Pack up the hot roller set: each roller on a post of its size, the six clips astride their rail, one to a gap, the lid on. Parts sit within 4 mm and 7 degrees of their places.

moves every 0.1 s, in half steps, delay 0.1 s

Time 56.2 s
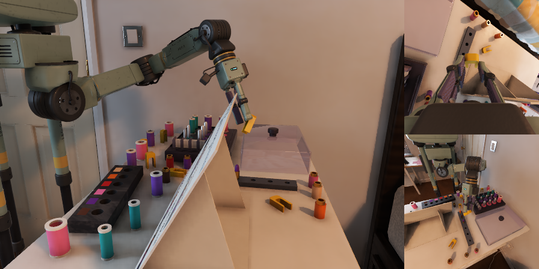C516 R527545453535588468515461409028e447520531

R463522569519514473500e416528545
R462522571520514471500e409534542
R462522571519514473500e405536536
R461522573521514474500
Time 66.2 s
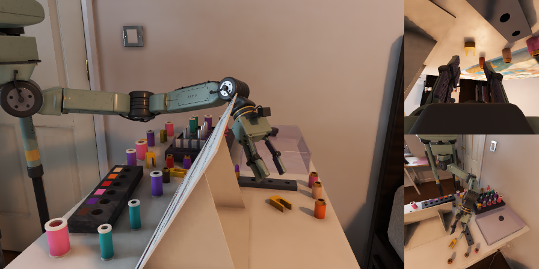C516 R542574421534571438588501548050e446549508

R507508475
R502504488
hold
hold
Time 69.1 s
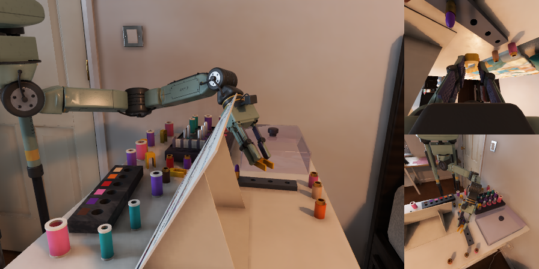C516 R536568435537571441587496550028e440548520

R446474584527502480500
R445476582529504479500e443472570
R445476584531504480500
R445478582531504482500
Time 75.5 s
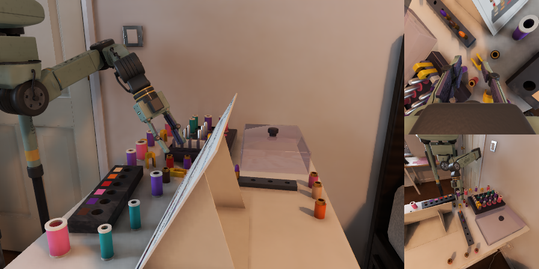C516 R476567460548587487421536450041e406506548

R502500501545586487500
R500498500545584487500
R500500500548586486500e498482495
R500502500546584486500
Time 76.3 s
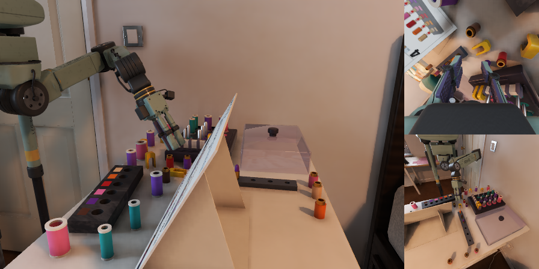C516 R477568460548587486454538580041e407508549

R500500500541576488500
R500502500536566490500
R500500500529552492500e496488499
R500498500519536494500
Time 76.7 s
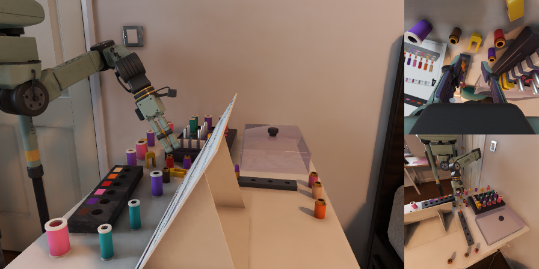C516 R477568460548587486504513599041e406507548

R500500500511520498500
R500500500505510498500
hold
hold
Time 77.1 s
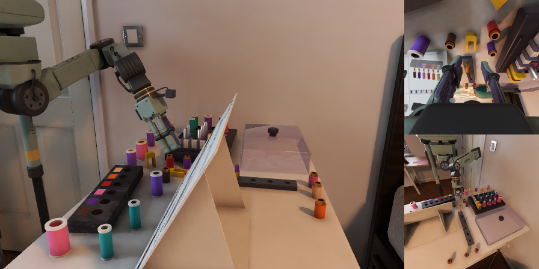C516 R477567460547587487528500596041e406506548

hold
hold
R500512500
R500526500
R500546500e508516501
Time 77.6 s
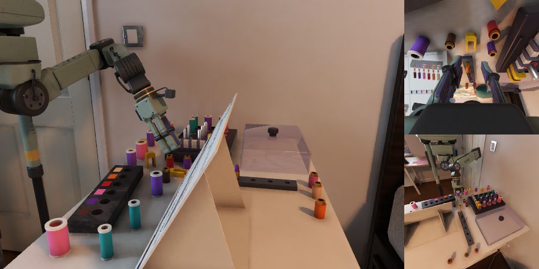C516 R477568460548587486528499596041e406506548

R498564499e512524502
R498562499e514530503
R500554500499500502500e511526504
R500536500
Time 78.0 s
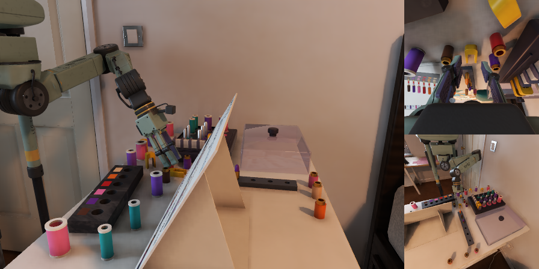C516 R476579460548587486528499596041e409511548

R499520502500500500480
R497510501
R500504500
hold
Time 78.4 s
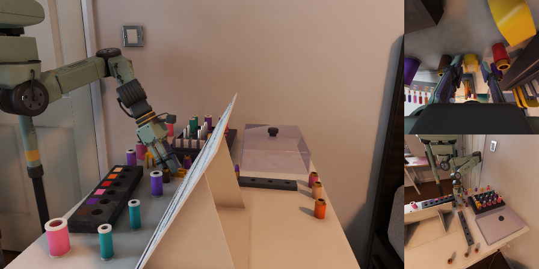C516 R476586460547587486528500596036e410514549

hold
hold
hold
R500500500500500500490
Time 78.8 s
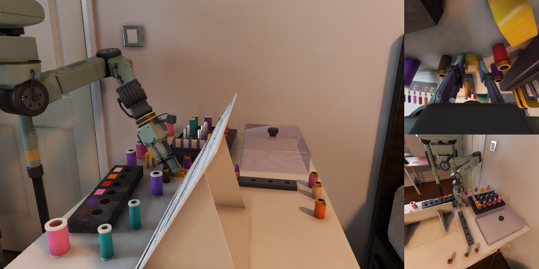C516 R476586460547587486528500596029e410514548

hold
hold
R500484500
R501464503499498497500
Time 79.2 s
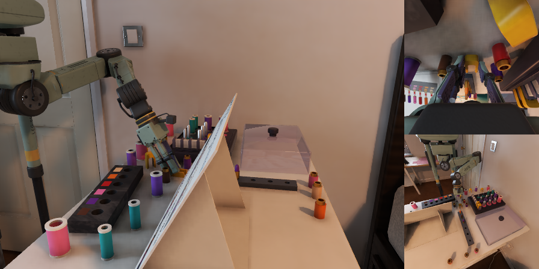C516 R476586460547587486528500596028e410514548

R506440513495494490500
R515424527491490479500
R528430549487486473500
R538444568484484470500
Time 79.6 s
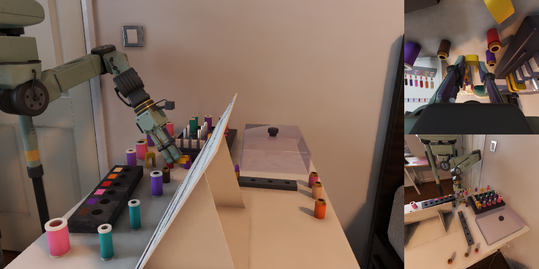C516 R478574463555582485524501597028e403511551

R543456578484484468500e418538541
R543460583482484468500e421546534
R544462581482486468500
R539468573484488470500
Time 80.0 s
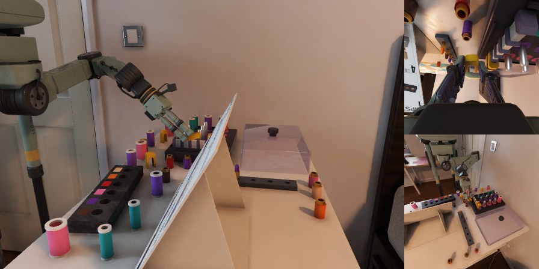C516 R487563479574566484513510599028e386519560

R528476556487492478500
R519484535490494488500
R511492517481488495500
R502498505466480504500
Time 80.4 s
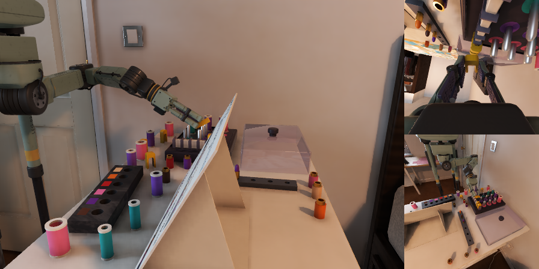C516 R493558491584551483509518598028e376529564

R500500500444468511500
R501500498429458513500
R501502498421452515500
R500502500419452516500
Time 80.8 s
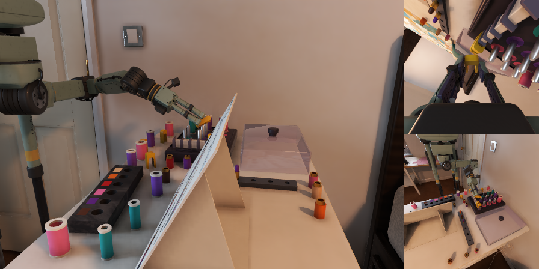C516 R494557492585549483486554583028e377543563

R500500500421454517500
R500500500423454516500
R500500500421452515500
R501500498419452516500
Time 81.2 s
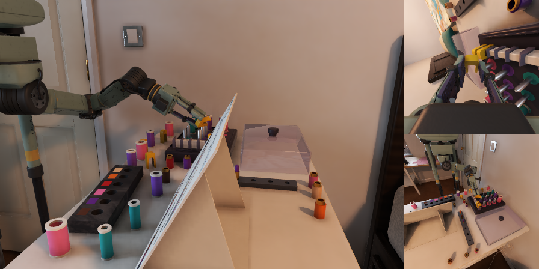C516 R494557492585550483458584535028e380562559

R500500500419454516500e519564467
R500500500420454514500
R500500500419452516500
R501500498421452517500
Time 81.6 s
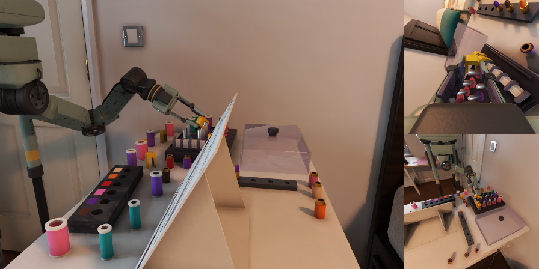C516 R494557492585549483448574458028e384578551

R502500501425454516500e523546462
R500500500426456515500
R500500500440464511500
R501500498452472507500
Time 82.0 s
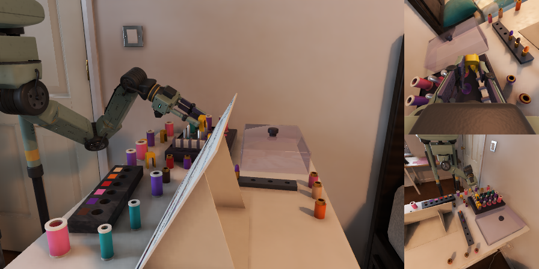C516 R494557492585550483466528410028e390589542

R501500498468482505500
R500500500481488504500e504504495
R500500500492494503500
R500500500
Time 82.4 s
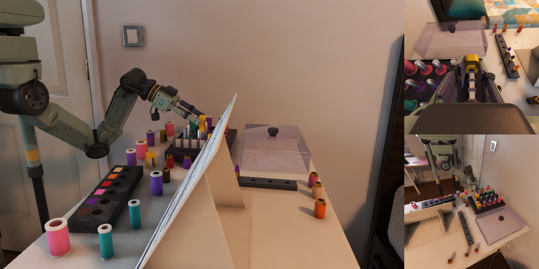C516 R494557492585549483479502402028e392594538

hold
hold
hold
R500510500
R500522500
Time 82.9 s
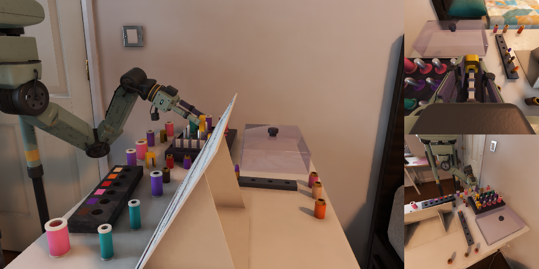C516 R494558492585550483481500402028e392593538

R499538502499502497500
R499552502
R500552500500500500500
R500546500
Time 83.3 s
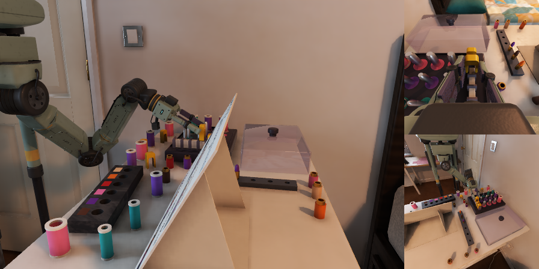C516 R494567492585549482480500402028e386601533

R500532500
R500518500500500500513
R500508500e493500502
R500502500
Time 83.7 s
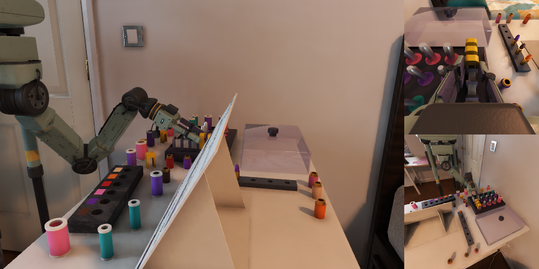C516 R494573492585549483480500402029e382606528

hold
R500502500
hold
hold
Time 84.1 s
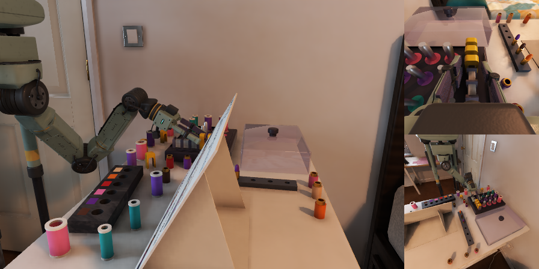C516 R494573492585549483480500402041e382606528

R500484500
R496468499501500503500
R480460497502500511500
R463460497502500522500
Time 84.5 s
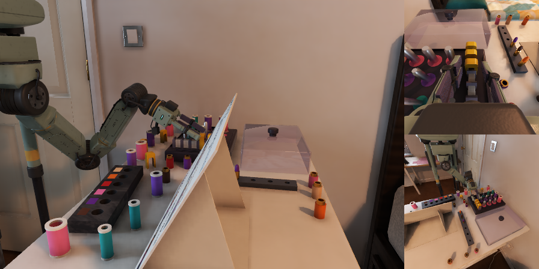C516 R493569492584551483480500402041e384603531

R446472495504498529500
R437488491506498534509e538428547
R433500490507498539500e526416555
R433506490507498539500e514406559
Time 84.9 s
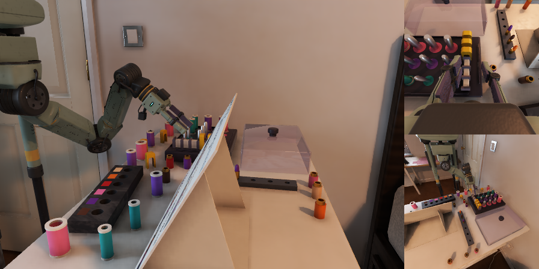C516 R481564490571569486481499402045e392589541

R433508485505498538500e509400555
R433510479505498538500e510396547
R437510474507500539500e516392536
R439512470507500539500e520390525
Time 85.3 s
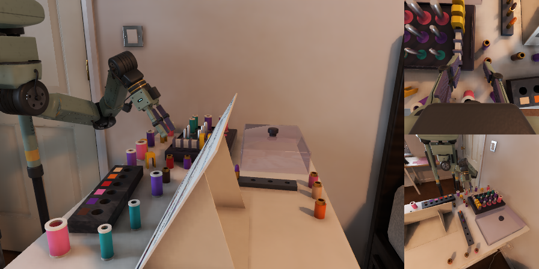C516 R466566487549587491483499401050e395568552

R440510466507498539500e526392516
R441508463505498538500e528392504
R442508461505498538500e526392499
R448508463505498536500
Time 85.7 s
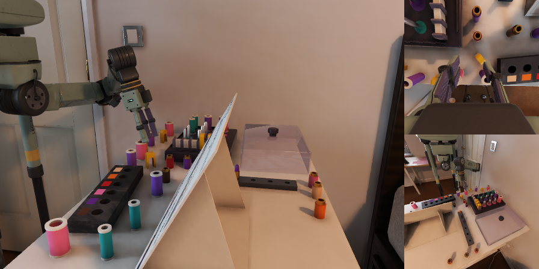C516 R453567479523597496485500401050e400545556

R457508467505498532500e525412486
R466506472503498525500e511410489
R474502484502498516500e503440493
R485502490500498511500e502470494
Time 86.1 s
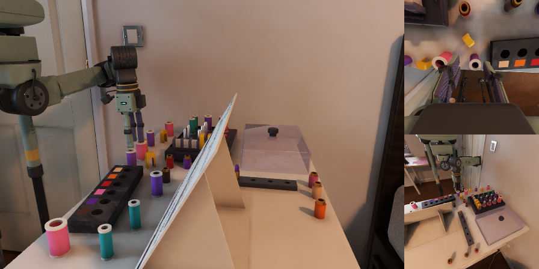C516 R444569472503600501487501401050e406525553

R495502496e502484494
hold
hold
hold
hold
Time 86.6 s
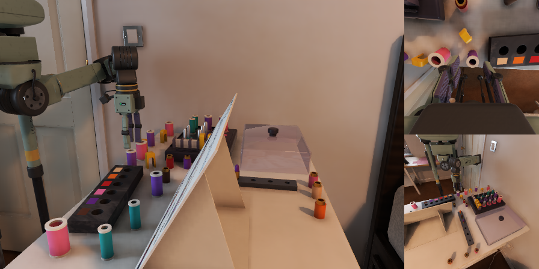C516 R443569472500600501487501401050e406521552

R499512497498502499500
R498524495
R499538497
R499544497
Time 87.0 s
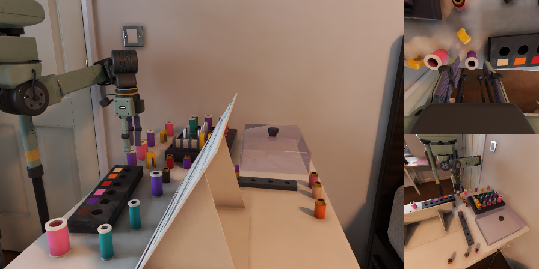C516 R443572471500600500487500401050e406523553

R500536500
R500520500500500500472
R500510500
hold
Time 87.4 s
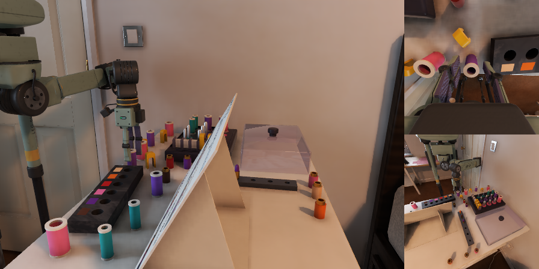C516 R443579471500600500487500401049e406527553

hold
hold
hold
R500486500
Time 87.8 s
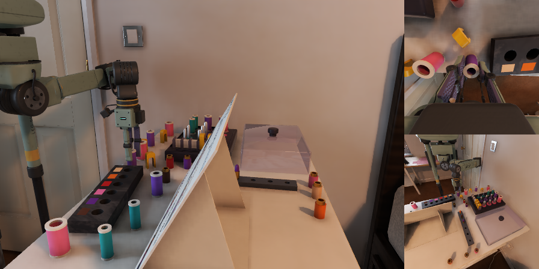C516 R443580471500600500487500401029e406527553

R501470503
R505446508500500500490e494470498
R513426518500502500500e486462503
R526424540e470450506
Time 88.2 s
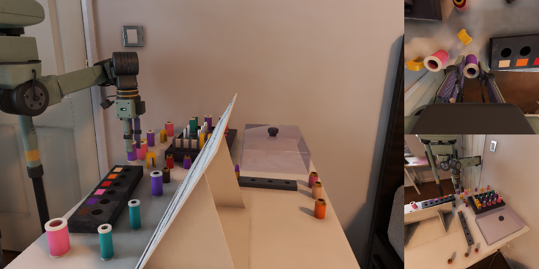C516 R444571472500600500486500401029e406524553

R539438560499502502500e458448510
R549456574e462472511
R555472581500502500500e464478510
R558484584e468474505
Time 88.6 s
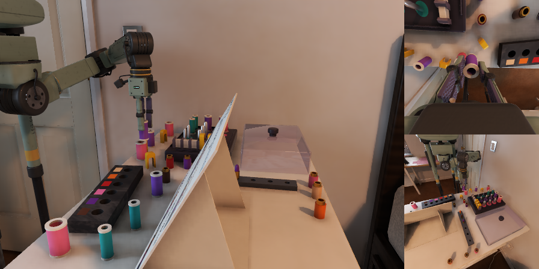C516 R453558486499600499485499401029e398515555

R560488583501502498500e482484502
R564490578
R571490578503502499500
R573492573503502499500e523502491
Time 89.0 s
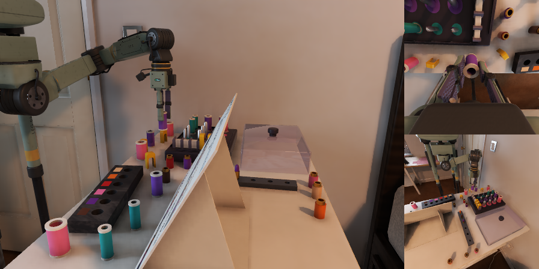C516 R467555504499600498483498401029e394512556

R574492569503502499500e526498488
R577490568503502497500e534500485
R578490566501502496500e539500481
R577492562503502499500e543498476
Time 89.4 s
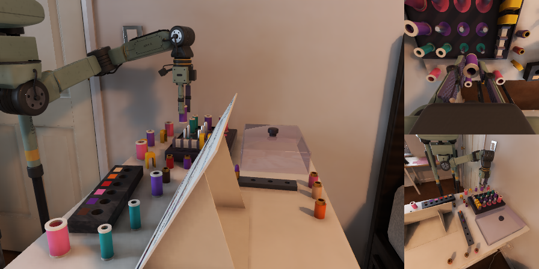C516 R483553519499600499482499402029e401513553

R573492556503502499500e547498473
R562494545e542498473
R548496536e535498477
R536496524
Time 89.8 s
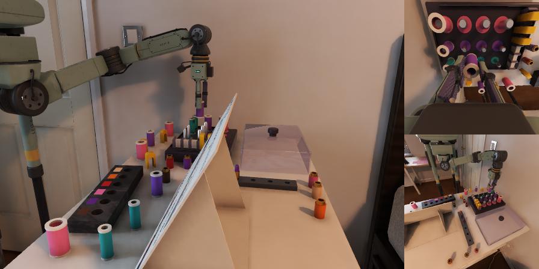C516 R497551531499600499480499402029e411513547

R522498515501502498500
hold
hold
hold
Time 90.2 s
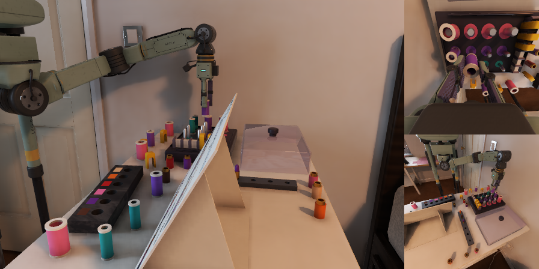C516 R501551533500600499480499402029e415513545

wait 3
R502500501
hold
hold
R501500498
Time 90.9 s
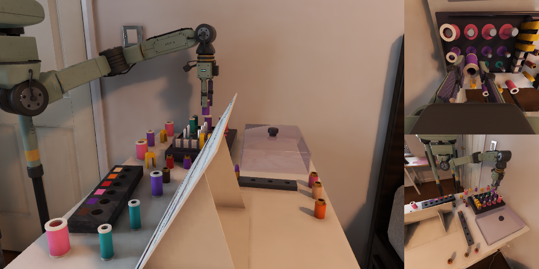C516 R502551533500600499480499402029e415513545

hold
hold
R500508500502500501500
R500516500
R500530500
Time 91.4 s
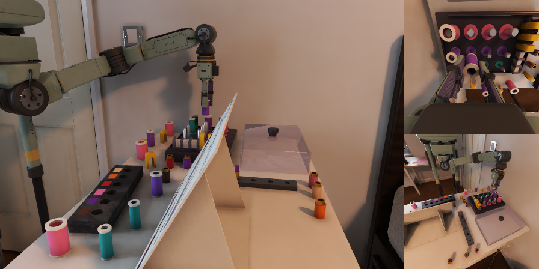C516 R502552533500600500480500402029e415513545

R498544499
R500554500e494522510
R500554500
R500546500
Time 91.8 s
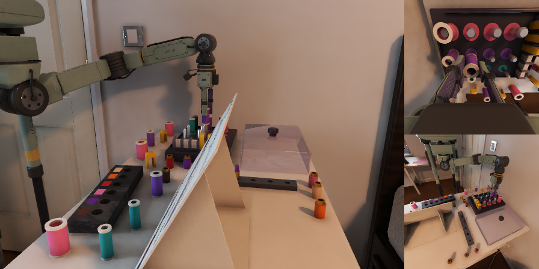C516 R502561533499600500480500402029e414517546

R500536500
R500522500
R500512500500498500511
R500506500
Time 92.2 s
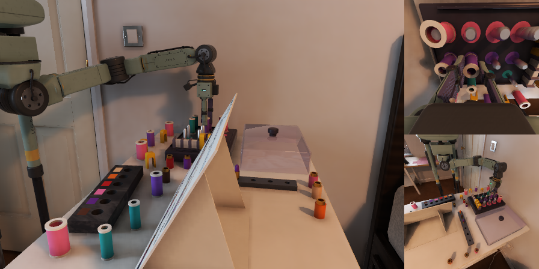C516 R502569533499600500480500402029e414521548

hold
hold
R500500500
hold
